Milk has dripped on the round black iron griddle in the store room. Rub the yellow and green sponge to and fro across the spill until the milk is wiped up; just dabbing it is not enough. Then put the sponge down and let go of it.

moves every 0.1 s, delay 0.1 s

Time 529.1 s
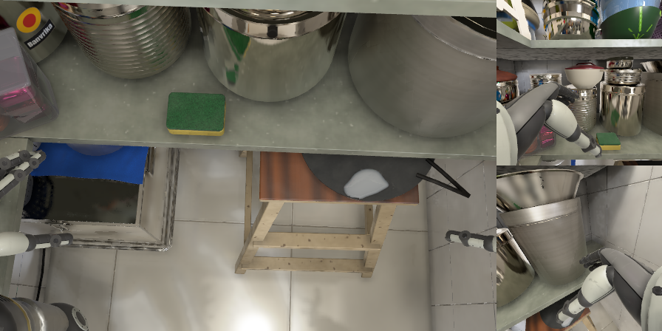C574 R566660280448564556574501567081t513490603i518589604m503590605r489590602l476588586e613697219 L439644280563561549528541413080t513510603i518411604m503411605r489410602l476412586e421707241

hold
R493501504501498499500e503495500
R482502509501494498500e507488501
R471503515502490497500e506484505
R463503519503487496500e495491514
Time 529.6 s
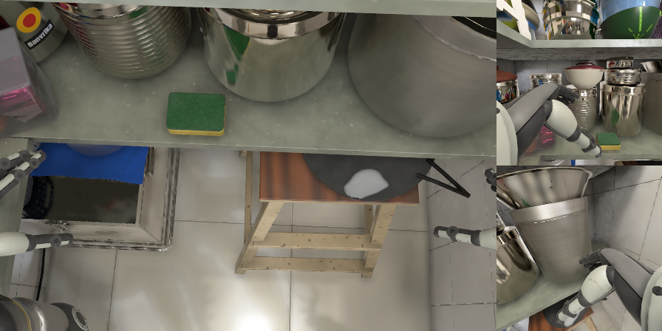C574 R559660283446565553568498573081t513490603i518589604m503590605r489590602l476588586e614693220 L439644280563561549528542413080t513510603i518411604m503411605r489410602l476412586e421707241

R459504522504485496500e485500521
R456504523504483495500e479505523
R456504523504482495500e478505522
R457503522504482495500
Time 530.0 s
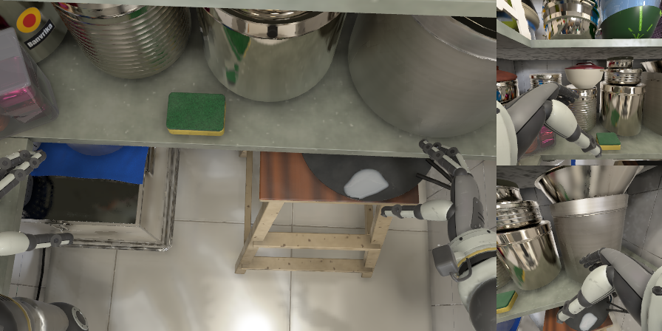C574 R541662292439566543548489587081t513490603i518589604m503590605r489590602l476588586e607693229 L439644280563561549528542413080t513510603i518411604m503411605r489410602l476412586e421707241

R458505522504482495500
R457505523505482494500
R455505523505482494500
R453503524504482495500
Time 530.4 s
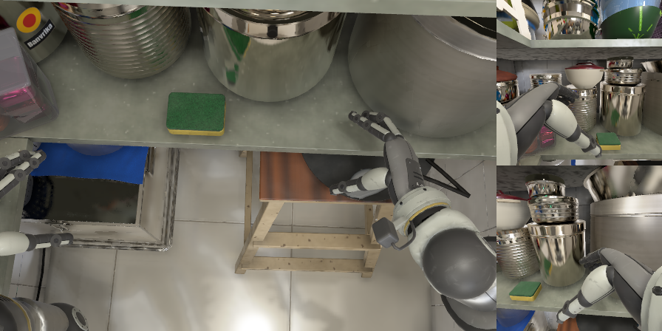C574 R522664301435570530522480595081t513490603i518589604m503590605r489590602l476588586e596694238 L439645280563561549528541413080t513510603i518411604m503411605r489410602l476412586e421707241

R452504525503485496500
R451505526503489497500
R450506525502494498500
R450506524e461494519
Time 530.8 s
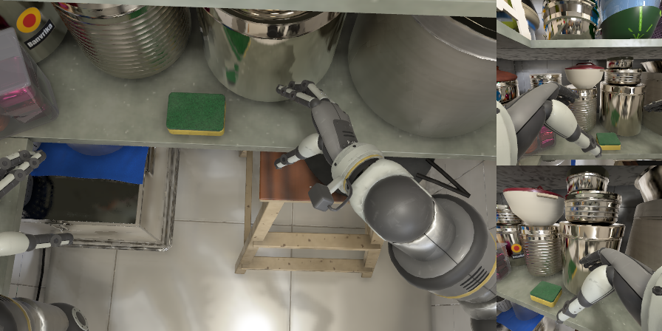C574 R501666312434572521504476597081t513490603i518589604m503590605r489590602l476588586e581692248 L439645280563561549528541413080t513510603i518411604m503411605r489410602l476412586e421707241

R452511524
R454518523
R458527521
R463535519
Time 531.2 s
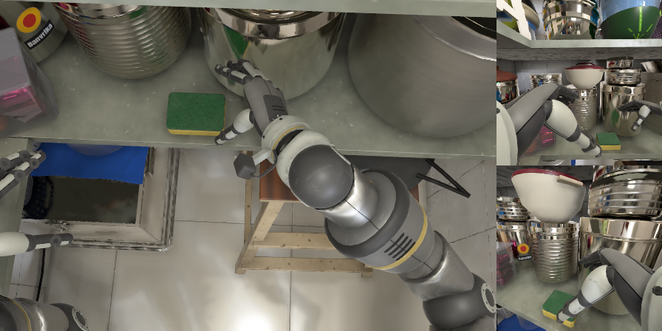C574 R481674321434572521504476597081t513490603i518589604m503590605r489590602l476588586e565692253 L439645280563561549528541413080t513510603i518411604m503411605r489410602l476412586e422707241

R471538515
R477536512
R484530509
R488524506e492506497
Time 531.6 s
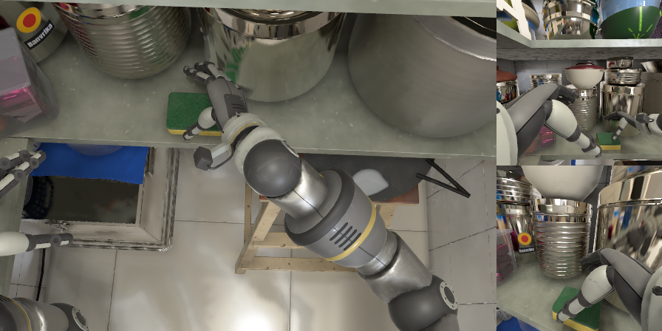C574 R470689327434572521504476597081t513490603i518589604m503590605r489590602l476588586e555697251 L439645280563561549528541413080t513510603i518411604m503411605r489410602l476412586e422707241

R493514504
R497505501
hold
hold
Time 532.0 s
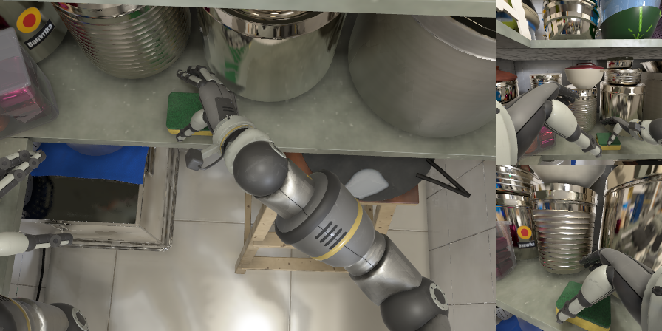C574 R468692328434572521505475597081t513490603i518589604m503590605r489590602l476588586e554698251 L439644280563561549528542413080t513510603i518411604m503411605r489410602l476412586e422707241

R501501501
R502507502
R503514504
R502519503
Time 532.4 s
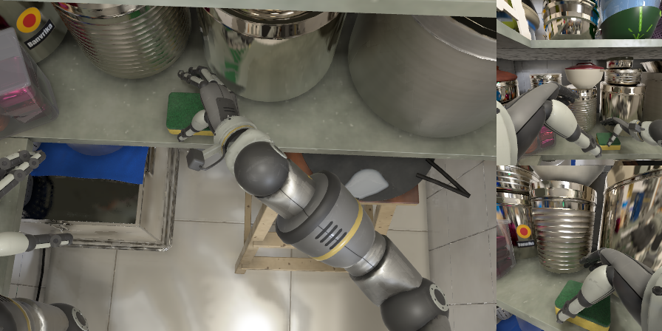C574 R469695328434572521505476597081t513490603i518589604m503590605r489590602l476588586e555699250 L439645280563561549528541413080t513510603i518411604m503411605r489410602l476412586e422707241

R501520502
R501517500
R501512500
R500507500
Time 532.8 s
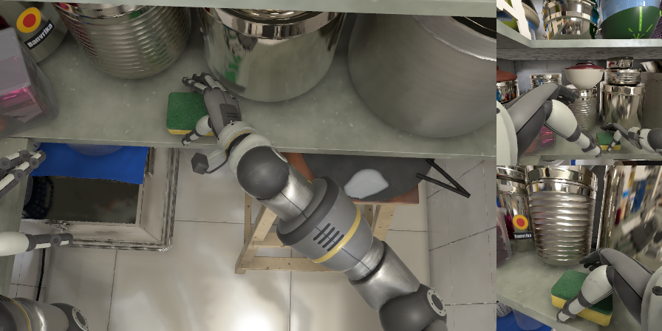C574 R470702329434572521505476597081t513490603i518589604m503590605r489590602l476588586e555702248 L439645280563561549528541413080t513510603i518411604m503411605r489410602l476412586e422707241

hold
hold
hold
Rt500503501i500497501m500497500r500497500l500498501
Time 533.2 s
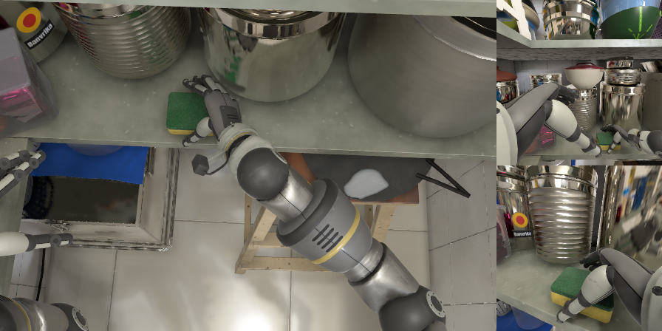C574 R469703329434572521505475597081t513490603i518589604m503590605r489590602l476588586e555703248 L439644280563561549528542413080t513510603i518411604m503411605r489410602l476412586e422707241

Rt500507501i500493501m500493500r500493500l500495503
Rt500510501i500491501m500490500r500490500l500493504
Rt500510500i500490500m500489500r500490500l500493503
Rt500510500i500490500m500489500r500490500l501492503
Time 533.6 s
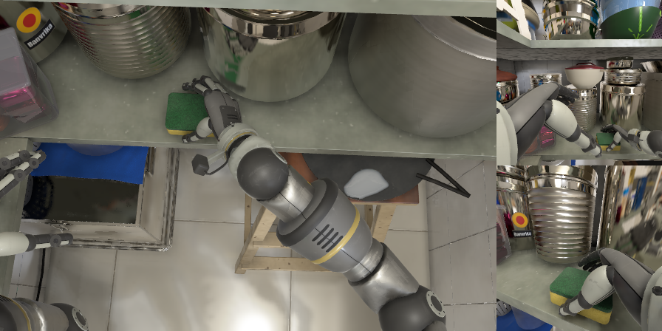C574 R469703329434572521505475597066t513500605i518579606m503579605r490579602l476581589e555703248 L439644280563561549528541413080t513510603i518411604m503411605r489410602l476412586e422707241

Rt500510500i500490500m500490500r500490500l500492502
Rt500512500i500490500m500489500r500489500l500491502
Rt500505500i500500499m500499500r500495500l500494501
Rt500511500i500498500m500498500r500495500l500495500
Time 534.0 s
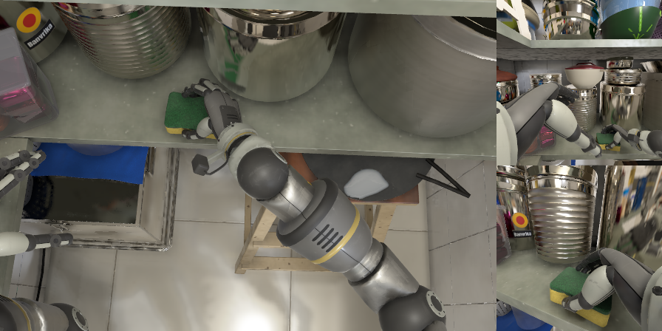C574 R469703329434572522505475597050t514506605i518568605m503570606r489570602l477571592e555703248 L439644280563561549528541413080t513510603i518411604m503411605r489410602l476412586e422707241

Rt500517498i500494499m500497499r500496500l500496500
R500496499t500518498m500495499
R501489498t499516497i500493499m500494499r500495500l500496500
R502483495t499514498i500494500m500492500r500493500l500494500
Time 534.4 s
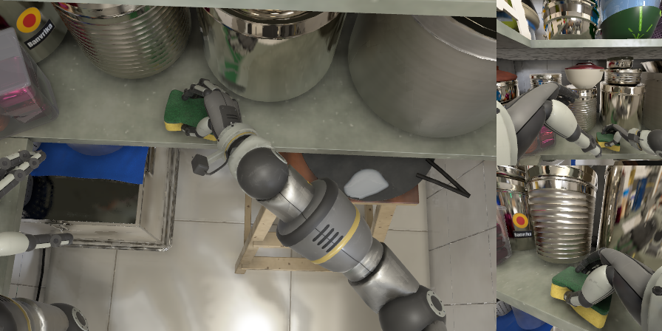C574 R469701329434572521505475597037t515517604i518563604m503570605r489568603l476568592e555702248 L439645280563561549528541413080t513510603i518411604m503411605r489410602l476412586e422707241

R503482491t499513498i500495500r500492500
R503486489i500496500m501493499l501495500
R504491489t498508498m501493499r501493499l501495500
R503496492t497505499r501493499l501495500e508500500
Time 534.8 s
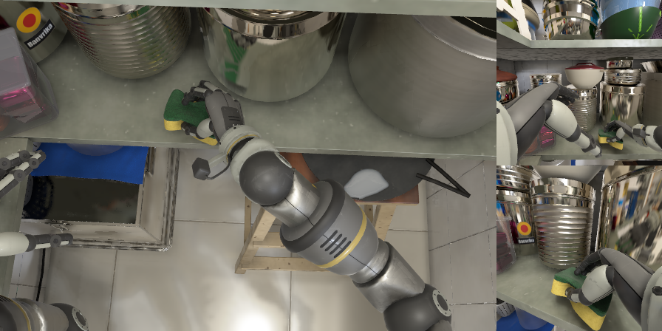C574 R471695324434572522505475597028t516520604i518557604m503565605r489563603l476562592e557702248 L439644280563561549528541413080t513510603i518411604m503411605r489410602l476412586e422707241

R501498496500499500500t497503499i500501500
Rt497503500m500497500l501497500
Rt497503500i500502501
Ri500502501
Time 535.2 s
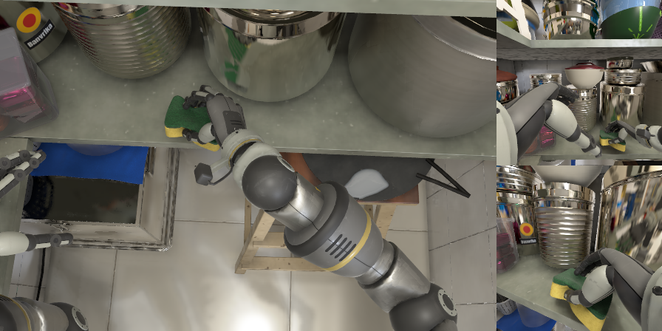C574 R471694323434572521504475597034t515515605i518559605m503563606r489560603l477560592e558701249 L439644280563561549528541413080t513510603i518411604m503411605r489410602l476412586e421707241

Rt498505499
Rr500496500
R505500496i500501500
R513500489t498506500
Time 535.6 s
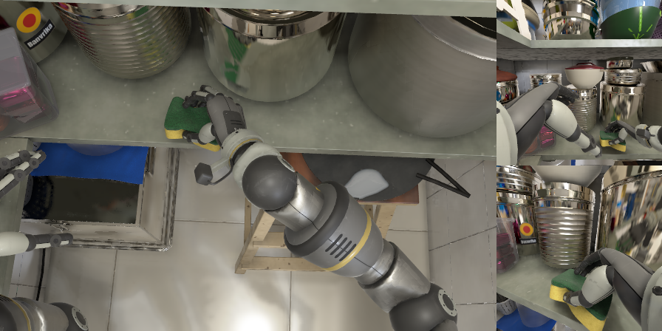C574 R472694323434572521504475597036t515513605i518560605m503563606r489560603l477559592e559702248 L439645280563561549528541413080t513510603i518411604m503411605r489410602l476412586e421707241

R520499483500502500500
R525498478500505500500
R529499473500508500500
R534499470500510500500t498507499
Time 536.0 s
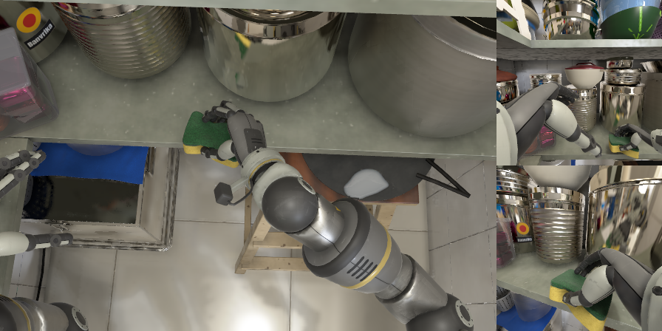C574 R482694314435572526511475596038t515512605i518561605m503563606r489559603l477559592e568707243 L439645280563561549528541413080t513510603i518411604m503411605r489410602l476412586e421707241

R537499468500513500500e525514480
R540500466500515500500e525513479
R542506468500516500500e524515475
R545514473499517500500m500498500e524517471
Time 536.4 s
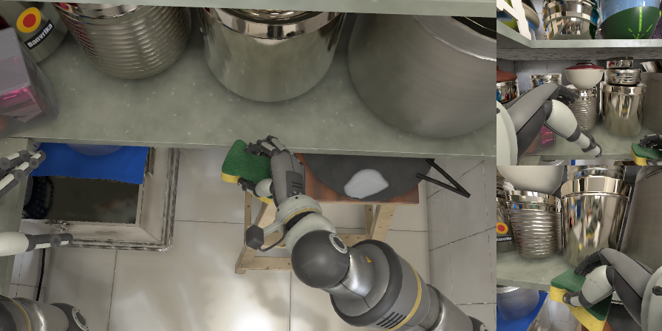C574 R499695301442572539530475592038t515512605i518561605m503563606r489559603l477559592e578713234 L439644280563561549528541413080t513510603i518411604m503411605r489410602l476412586e422707241

R545523481499518500500e522516469
R542531489500518500500e520516468
R541536494500518500500e517515467
R540537496500518499500e515513468
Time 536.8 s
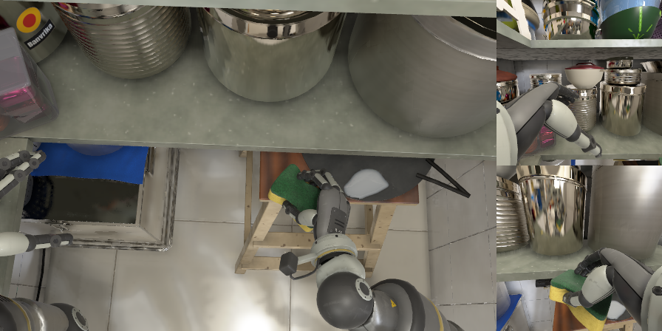C574 R518707295454572552553476581038t515512605i518561605m503563606r489559603l477559592e587720220 L439645280563561549528541413080t513510603i518411604m503411605r489410602l476412586e421707241

R540537497500518499500e513510469
R539537497500517500500e511509470
R539538499500517500500e509508472
R537539503500516500500e506506477
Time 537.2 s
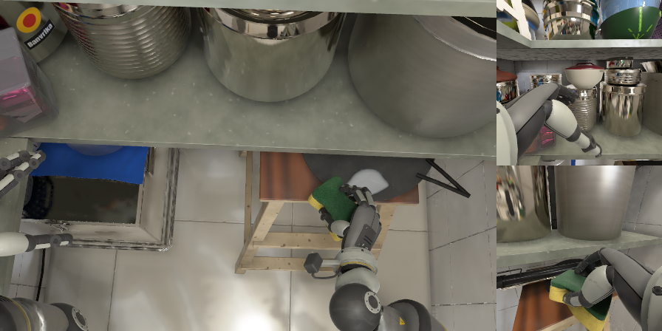C574 R536722295469572562572476565038t515512605i518561605m503563606r489559603l477559592e593724207 L439645280563561549528541413080t513510603i518411604m503411605r489410602l476412586e421707241

R528535512500515500500e496506490
R513528524500513500500e482508507
R500522532500510500500e474507518
R493518531500506500500e474504520
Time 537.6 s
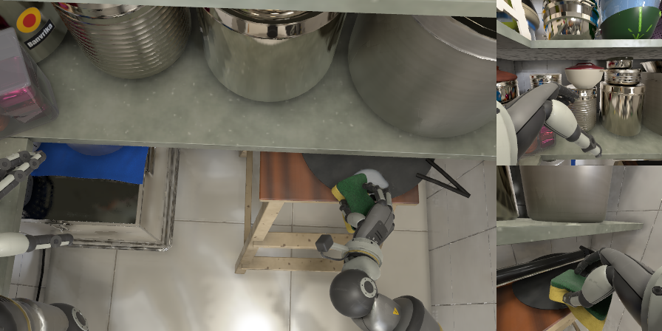C574 R543735304481572567583476550038t515512605i518561605m503563606r489559603l477559592e587727208 L439645280563561549528541413080t513510603i518411604m503411605r489410602l476412586e421707241

R492517523500503500500e480502515
R494518514
R497518508
R499515503
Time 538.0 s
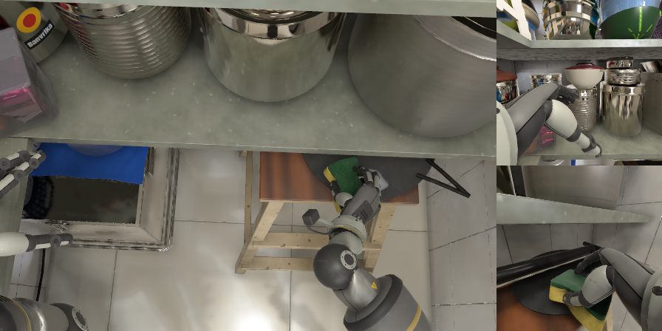C574 R541743311483572567584476548038t515512605i518561605m503563606r489559603l477559592e581728211 L439645280563561549528541413080t513510603i518411604m503411605r489410602l476412586e421707241

R499510500
hold
hold
R500504500499500500500r500497499
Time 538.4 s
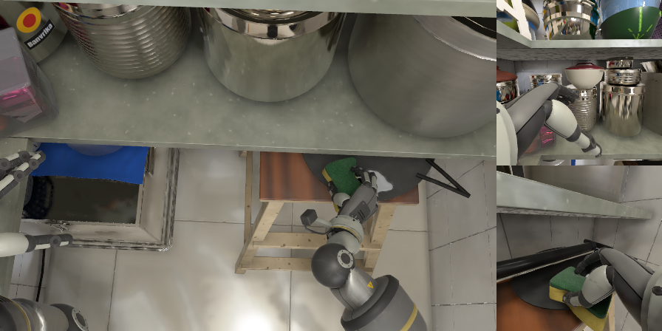C574 R541744311483572568584475548038t515512605i518561605m503564606r489559603l477559592e580728211 L439645280563561549528541413080t513510603i518411604m503411605r489410602l476412586e422707241

R500503500
R505502502t497507499
R515502505r501498499
R529502509e518492499
